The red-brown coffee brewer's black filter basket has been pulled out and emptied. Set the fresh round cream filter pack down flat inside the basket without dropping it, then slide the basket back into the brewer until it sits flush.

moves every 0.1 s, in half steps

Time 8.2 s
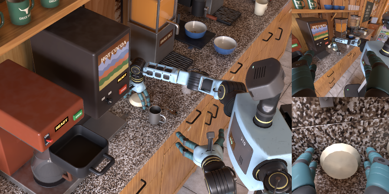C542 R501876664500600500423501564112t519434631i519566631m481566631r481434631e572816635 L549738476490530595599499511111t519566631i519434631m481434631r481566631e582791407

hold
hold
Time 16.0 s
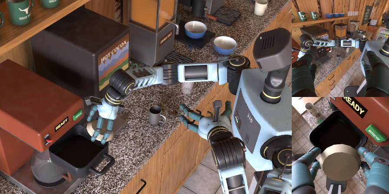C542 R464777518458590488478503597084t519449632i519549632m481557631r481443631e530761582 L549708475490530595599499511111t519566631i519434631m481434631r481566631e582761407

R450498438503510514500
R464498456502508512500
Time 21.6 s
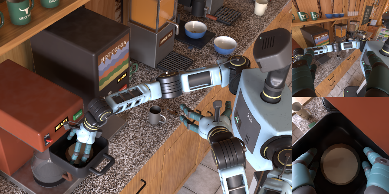C542 R446800514457590492482500598104t519440631i519560631m481561631r481440631e531760563 L549708475490530595599499511111t519566631i519434631m481434631r481566631e582761407

R509482501500506500500
R514466499498514501500
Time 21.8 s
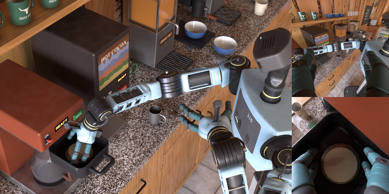C542 R446799514457590493483499599104t519440631i519560631m481561631r481440631e531760563 L549708475490530595599499511111t519566631i519434631m481434631r481566631e582761407

R524446495499520503500
R535426495500526504500
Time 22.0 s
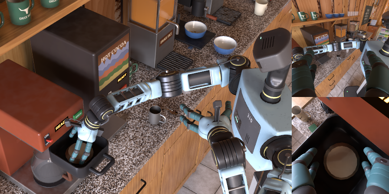C542 R447795513456590495489500599104t519440631i519560631m481561631r481440631e531759564 L549708475490530595599499511111t519566631i519434631m481434631r481566631e582761407

R552418497502526510500e497500520
R578424506505526519500e493520548
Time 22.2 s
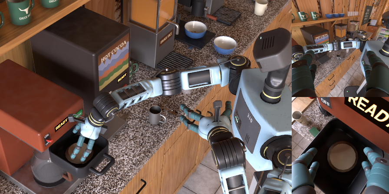C542 R451789513453588499496499600104t519440631i519560631m481561631r481440631e531758565 L549708475490530595599499511111t519566631i519434631m481434631r481566631e582761407

R600444515507528529500e489522571
R613466525509532535500e491512581
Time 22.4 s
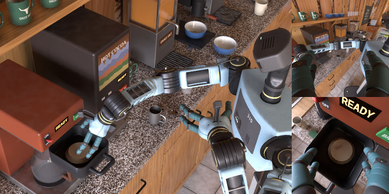C542 R458784514446584504503497600104t519440631i519560631m481561631r481440631e530760570 L549708475490529595599499511111t519566631i519434631m481434631r481566631e582761407

R619488529510534537500e493498571
R619500531510536537500e496482555
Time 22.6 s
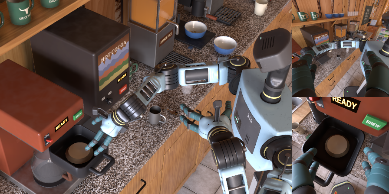C542 R467783516438578511513496599104t519440631i519560631m481561631r481440631e529761577 L549708476490530595599499511111t519566631i519434631m481434631r481566631e582761407

R617508530512536536500e497476531
R612514527512538536500e498470511
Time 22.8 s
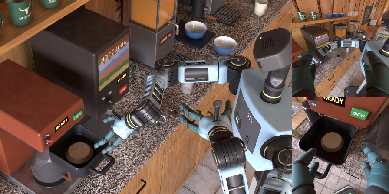C542 R475783518432571519522495597104t519440631i519560631m481561631r481440631e529759580 L549708476490530595599499511111t519566631i519434631m481434631r481566631e582761407

R602528525512538536500e498470490
R588544522512538536500e499474470
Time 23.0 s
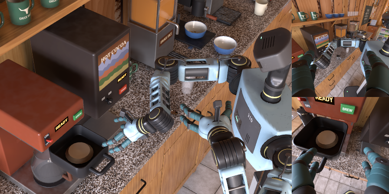C542 R483785520428563528532495594104t519440631i519560631m481561631r481440631e529757581 L549708475490530595599499511111t519566631i519434631m481434631r481566631e582761407

R567566517511538534500e501480452
R547590510509538533500e504488432
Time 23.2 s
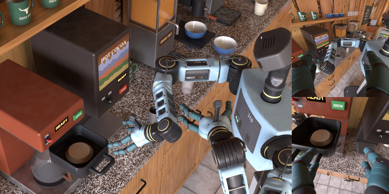C542 R488790521426556537542496591104t519440631i519560631m481561631r481440631e529755578 L549708475490530595599499511111t519566631i519434631m481434631r481566631e582761407

R530596505507534529500e507500424
R517588504505530524500e509508434
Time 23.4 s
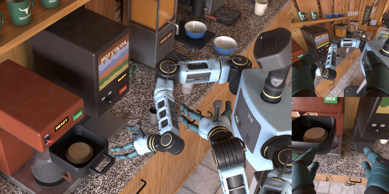C542 R490798521425549545551498586104t519440631i519560631m481561631r481440631e529754573 L549708475490530595599499511111t519566631i519434631m481434631r481566631e582761407

R510564503505520517500e509512445
R506540504502512510500
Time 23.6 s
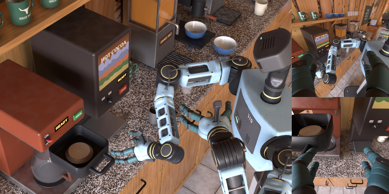C542 R490803521426544550556499583104t519440631i519560631m481561631r481440631e530755568 L549708475490530595599499511111t519566631i519434631m481434631r481566631e582761407

hold
hold
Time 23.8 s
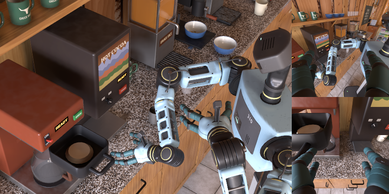C542 R491804521426543551557500582104t519440631i519560631m481561631r481440631e530756566 L549708475490530595599499511111t519566631i519434631m481434631r481566631e582761407

hold
hold
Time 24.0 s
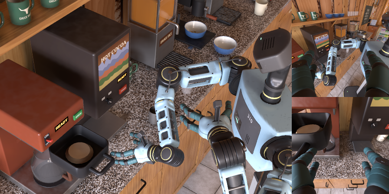C542 R491804522426543551557500582104t519440631i519560631m481561631r481440631e531756566 L549708475490530595599499511111t519566631i519434631m481434631r481566631e582761407

hold
hold
hold
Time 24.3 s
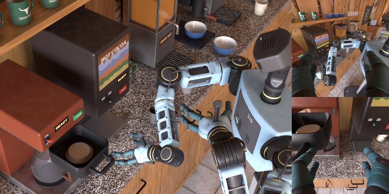C542 R491804521426544551557500582104t519440631i519560631m481561631r481440631e531756566 L549708475490530595599499511111t519566631i519434631m481434631r481566631e582761407

R501500502
hold
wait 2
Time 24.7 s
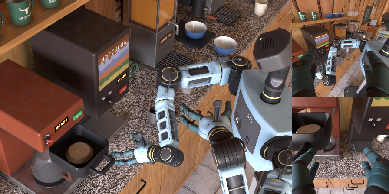C542 R490804521426544551557500582104t519440631i519560631m481561631r481440631e531756566 L549708475490530595599499511111t519566631i519434631m481434631r481566631e582761407

R490500508e500490500
R479498517e498476505
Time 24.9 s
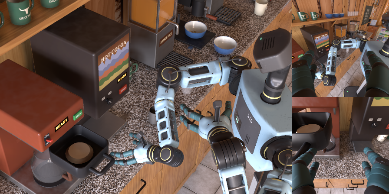C542 R490805522426544551557500582104t519440631i519560631m481561631r481440631e531756566 L549708475490530595599499511111t519566631i519434631m481434631r481566631e582761407

R466498528e498466511
R454498537e498460516
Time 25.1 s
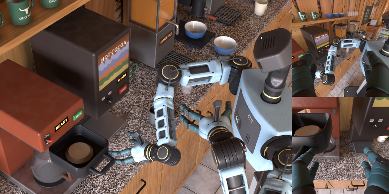C542 R487805523426543551556499583104t518440631i519560631m481561631r481440631e530754567 L549708475490530595599499511111t519566631i519434631m481434631r481566631e582761407

R441498547e498454518
R425498555e499458524
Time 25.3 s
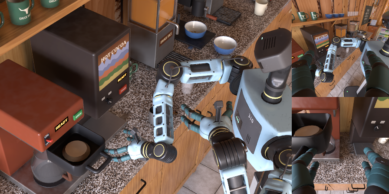C542 R483804526425543551556499583105t518440631i519560631m481561631r481440631e530750568 L550708475489529595599499511111t519566631i519434631m481434631r481566631e582761407

R414498561e498468529
R410500565e497484531
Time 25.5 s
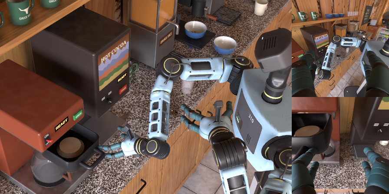C542 R477804530426543551556499583104t518440631i519560631m481561631r481440631e530747570 L550708475490530595599499511111t519566631i519434631m481434631r481566631e582761407

R410500567e497494536
R410498567t501501501
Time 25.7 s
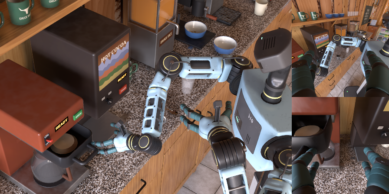C542 R470805535426544551556499583105t518439631i519560631m481561631r481440631e530746573 L549708475490530595599499511111t519566631i519434631m481434631r481566631e582761407

R410498567t501501501
R412498566e496514529
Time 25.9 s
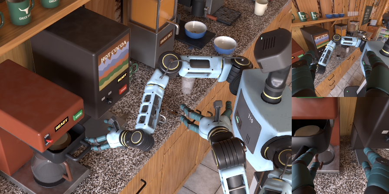C542 R463805540426544551556499583105t518440631i519560631m481561631r481440631e530746575 L549708475490530595599499511111t519566631i519434631m481434631r481566631e582761407

R416498565e497516525
R423498560e499516524
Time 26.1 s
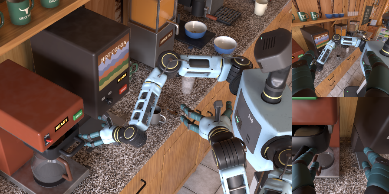C542 R457805544426544551556499583105t518439631i519560631m481561631r481440631e529747578 L549708475490530595599499511111t519566631i519434631m481434631r481566631e582761407

R436498551
R449498541
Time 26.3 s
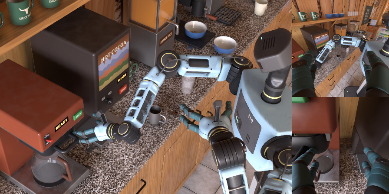C542 R452804547426544551556499583105t518439631i519560631m481561631r481440631e529748579 L549708475490530595599499511111t519566631i519434631m481434631r481566631e582761407

R463498532
R472498526
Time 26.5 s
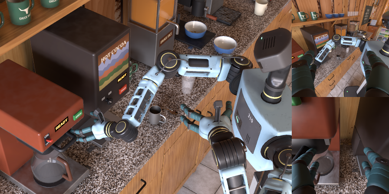C542 R450804549425544550555499583105t517439631i519560631m481561631r481440631e529749580 L550708475490529595599499511111t519566631i519434631m481434631r481566631e582761407

R475500523t502502501
hold
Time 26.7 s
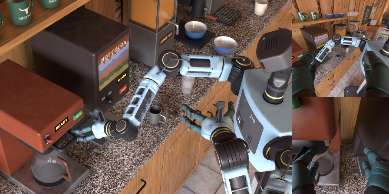C542 R450804549424543549554499584105t517439631i519560631m481561631r481440631e529749581 L551708475489529595599499511111t519566631i519434631m481434631r481566631e582761407

hold
Rt504503501
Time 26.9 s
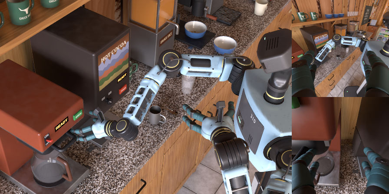C542 R450804549424543548553499585105t517439631i519560631m481561631r481440631e529749581 L551708475489529595599499511111t519566631i519434631m481434631r481566631e582761407

R479502517
hold
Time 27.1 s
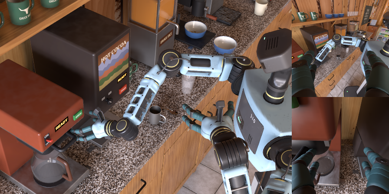C542 R450804549423543548553499585105t517439631i519560631m481561631r481440631e529749582 L551708475490529595599499511111t519566631i519434631m481434631r481566631e581761407

R482502515t505498501i500506500m500506500r500494500
R498500505t506496501
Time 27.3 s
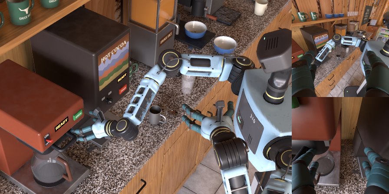C542 R450804549423543548553499585110t517437631i519563631m481563631r481437631e529749582 L551708475490529595599499511111t519566631i519434631m481434631r481566631e581761407

R518498491t506495501
R551494465t506498501
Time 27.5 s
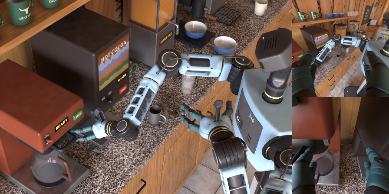C542 R451804549424543549554499584112t520435632i519566631m481566631r481434631e529748581 L549708476490530595599499511111t519566631i519434631m481434631r481566631e581761407

R584488441
R616484423
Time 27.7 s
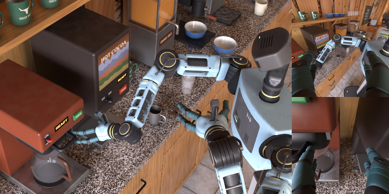C542 R456804545426544550556500583112t523436633i519566631m481567631r481434631e529748580 L548708476490530595599498511111t519566631i519434631m481434631r481566631e581761407

R627480418t500497498
R613482426t499497498 L512498498
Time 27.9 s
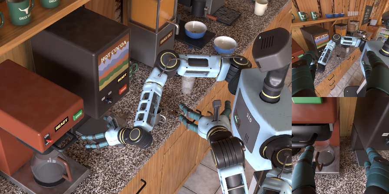C542 R466802538425544550556500583112t523434632i519566631m481567631r481434631e529747577 L549708475490530595599499511111t519566631i519434631m481434631r481566631e582761407

R587488442t496499499 L506498500
R553494466t496500500
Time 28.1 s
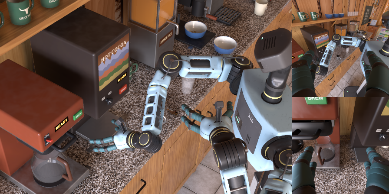C542 R473802533426543551556500583112t521433631i519566631m481567631r481434631e530746575 L550708475489529595599499511111t519566631i519434631m481434631r481566631e582761407

R525498486
hold
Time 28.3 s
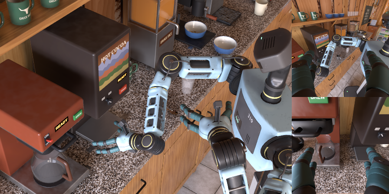C542 R474802532426544551556500583112t519433631i519566631m481567631r481434631e530746573 L549708475490530595599499511111t519566631i519434631m481434631r481566631e582761407

R505498502
hold
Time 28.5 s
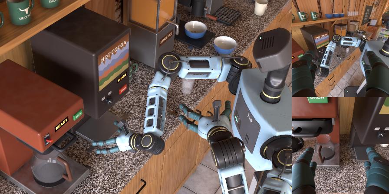C542 R474802532426544551557500582112t519433631i519566631m481567631r481434631e530746573 L549708475490530595599499511111t519566631i519434631m481434631r481566631e582761407

hold
hold
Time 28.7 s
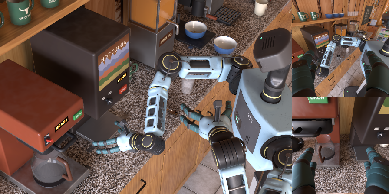C542 R475801532426544551557500582112t519433631i519566631m481567631r481434631e530746573 L549708475490530595599499511111t519566631i519434631m481434631r481566631e582761407

L501500504
hold
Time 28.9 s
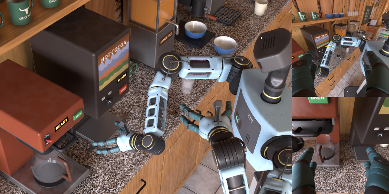C542 R475801532426544551557500582112t519433631i519566631m481567631r481434631e530746573 L549708475490530595599499511111t519566631i519434631m481434631r481566631e582761407

R501500504
hold
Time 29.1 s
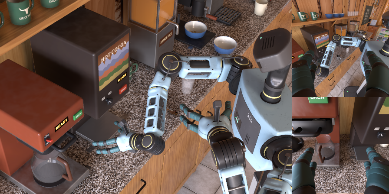C542 R474802532426544551557500582112t519433631i519566631m481567631r481434631e530746573 L549708475490530595599499511111t519566631i519434631m481434631r481566631e582761407

hold
hold
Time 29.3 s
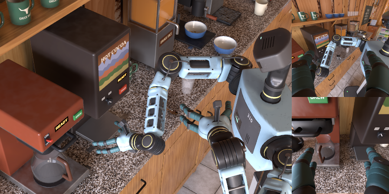C542 R475801532426544551557500582112t519433631i519566631m481567631r481434631e530746573 L549708475490530595599499511111t519566631i519434631m481434631r481566631e582761407

hold
hold
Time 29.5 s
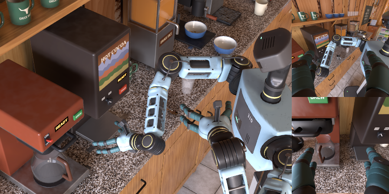C542 R475801532426544551557500582112t519433631i519566631m481567631r481434631e530746573 L549708475490530595599499511111t519566631i519434631m481434631r481566631e582761407

hold
hold
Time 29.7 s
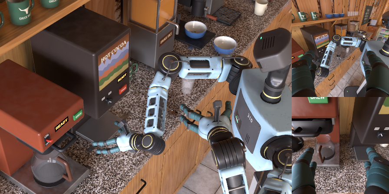C542 R475802532426544551557500582112t519433631i519566631m481567631r481434631e530746573 L549708475490530595599499511111t519566631i519434631m481434631r481566631e582761407

done
